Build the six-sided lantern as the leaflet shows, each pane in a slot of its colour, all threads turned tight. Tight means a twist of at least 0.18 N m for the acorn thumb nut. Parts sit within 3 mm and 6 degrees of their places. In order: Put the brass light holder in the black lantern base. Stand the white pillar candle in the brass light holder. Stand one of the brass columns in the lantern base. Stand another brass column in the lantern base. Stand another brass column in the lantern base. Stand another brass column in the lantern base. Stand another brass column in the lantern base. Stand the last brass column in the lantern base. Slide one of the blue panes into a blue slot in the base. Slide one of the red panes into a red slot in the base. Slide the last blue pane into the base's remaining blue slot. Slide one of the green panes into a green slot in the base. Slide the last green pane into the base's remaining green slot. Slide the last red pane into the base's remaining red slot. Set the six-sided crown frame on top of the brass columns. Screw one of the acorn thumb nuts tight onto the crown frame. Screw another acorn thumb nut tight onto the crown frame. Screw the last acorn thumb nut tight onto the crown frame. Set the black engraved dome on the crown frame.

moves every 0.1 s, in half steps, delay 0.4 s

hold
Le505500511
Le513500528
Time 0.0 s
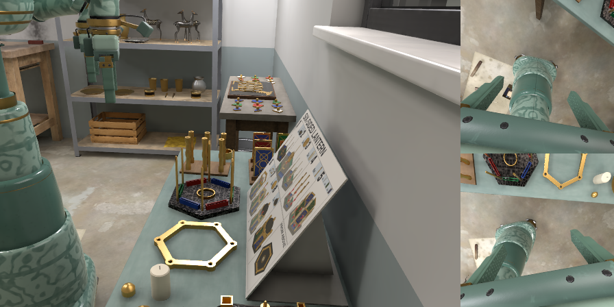C523 R434545450499600500526500403110e389468398 L397550529500600499525499403110e331498559

Le518498534
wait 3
B501499498
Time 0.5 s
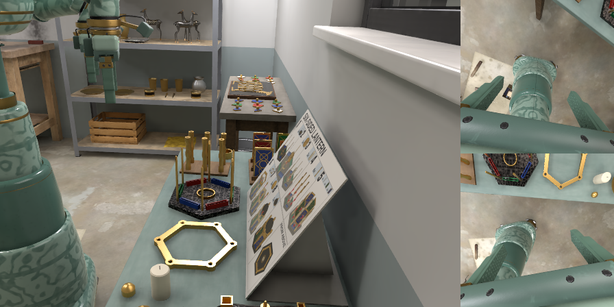C523 R434546450499600500526500403110e389468398 L397550529501600499525499403110e332498562

B505495490
B511488478
B517480466
B522475456
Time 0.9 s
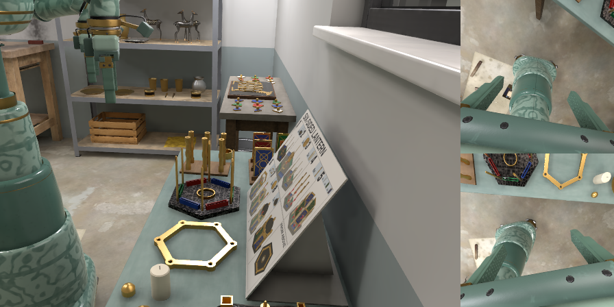C523 R434545450499600500526500403110e389468398 L397550529501600499525499403110e333498564

B525471450
B526470449
L497498502 B526471450
B523475455
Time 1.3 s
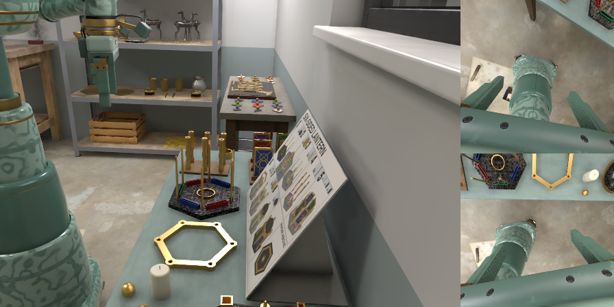C523 R436545438500600500518500402110e388468391 L405550519501600499518499402110e342498561

B518479463
B512485474
R495496504 B506493487
hold
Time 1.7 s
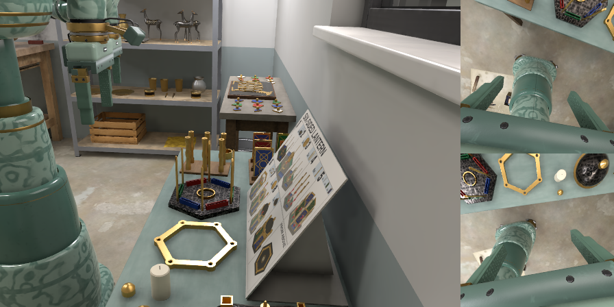C523 R439546412499600500503500400110e384468374 L421550497500600499502499400110e364498548

hold
hold
hold
hold
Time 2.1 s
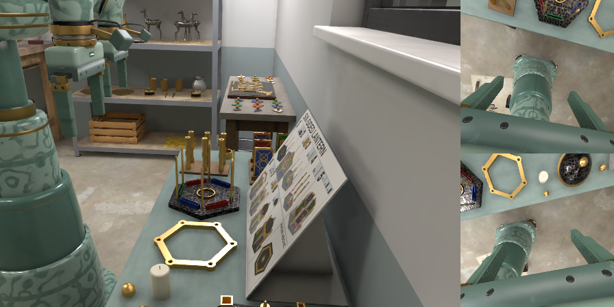C523 R438546400499600501497501400110e380468365 L426550486500600500496500400110e375498540

hold
hold
R510500497 L521500522
R522502489 L545500541
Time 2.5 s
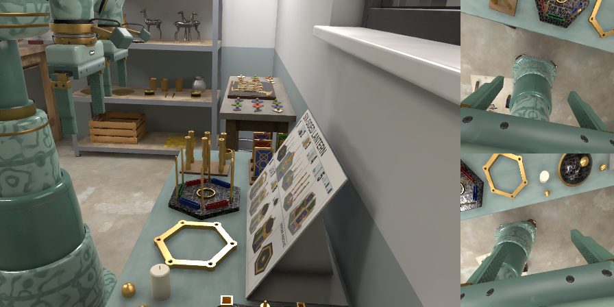C523 R438545401499600500497500400110e380468365 L426550487500600499496499400110e375498540

R535502484 L563500556
R545504480 L572500564
R549504476 L576498571
R551504475 L576498571
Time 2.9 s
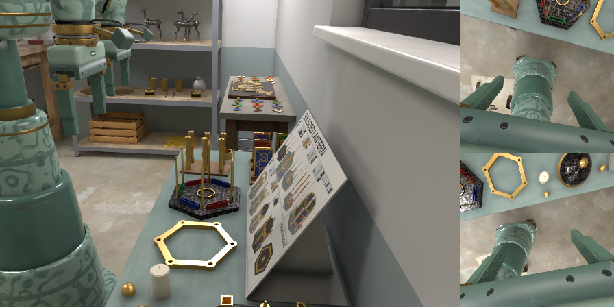C523 R439546400499600500497500400110e381468365 L429550490500600499496499400110e376498541

R551504475 L576498571
R551504475 L575500569
R550504473 L575500569
R551504475 L576498571
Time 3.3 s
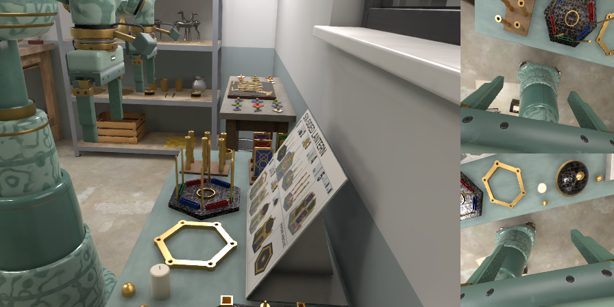C523 R449547396499600500497500400110e386469368 L444550504500600499496499400110e385496547

R549504476 L576498571502500499500
R546504479 L574498567
R536504481 L562498558
R525502487 L549498546
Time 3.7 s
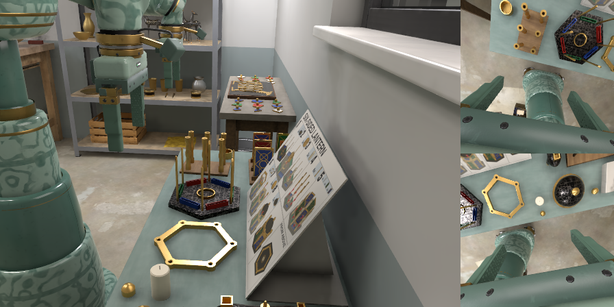C523 R461548390499600500497500400110e393469374 L461550519500600499496499400110e395491553

L526498526
R503498498
L498498501
hold
